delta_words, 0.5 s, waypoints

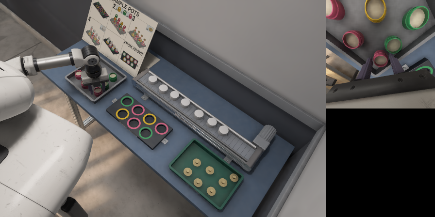R -236 972 759, -1 100 0, 95 1 32, 46. Base. Camera 1004, 6 82 57, 100 -8 0

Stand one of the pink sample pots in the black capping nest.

R down 1 close 40
